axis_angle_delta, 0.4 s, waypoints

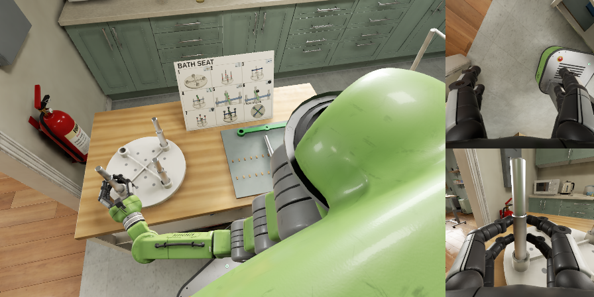R 554 51 953, 100 -4 0, -4 -100 0, 18, tips 18 -16 145, 18 17 146, -18 17 146, -18 -16 146. L 174 461 735, 0 0 -100, 14 -99 0, 126, tips 18 74 147, 18 -74 147, -18 -74 147, -18 74 147. Base. Head -40 57. Camera 85 -43 1637, 41 -35 -84, -64 -76 0

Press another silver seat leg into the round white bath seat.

right position: -0.1 0.0 -1.0; gripper: 0.3; thumb: 0.0 2.5 -1.3; index: 0.0 -4.1 -2.6; middle: 0.0 -3.9 -2.5; ring: 0.0 3.9 -2.4
left position: 0.0 0.0 0.0; rotation: 0.90 -0.43 0.01 0.1
base: 0.0 0.0 0.0
